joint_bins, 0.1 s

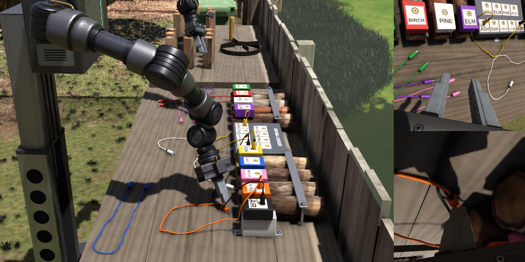R joints 78 20 -133 76 -56 -34 -154, 588 -354 887, 37 -45 -81, 77 63 0, 0. L joints 83 79 -85 116 -58 6 -68, 476 403 1146, 34 -41 -85, -32 -90 31, 27. Torso joints 918. Base. Camera 589 -1634 1701, -6 91 -42, 100 7 0

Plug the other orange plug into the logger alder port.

128 129 127 130 128 127 129 0 128 128 128 128 128 128 128 63 128 128 128 128
